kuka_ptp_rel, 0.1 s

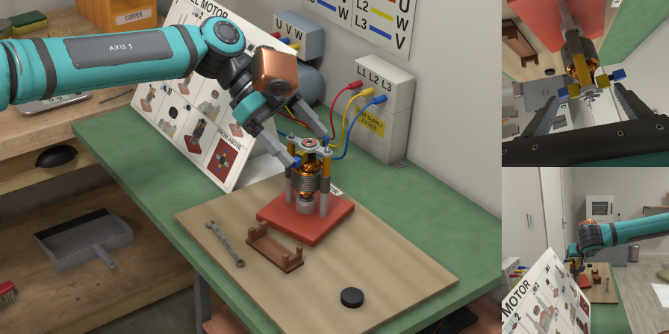R joints -14 -5 105 -56 69 95, 684 -22 170, 43 -69 -58, 88 47 9, 88. Camera 175 -961 853, 33 76 -56, 92 -40 0

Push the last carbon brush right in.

PTP_REL {A1 -0.12, A2 0.27, A3 -0.58, A4 0.12, A5 1.02, A6 -1.25}
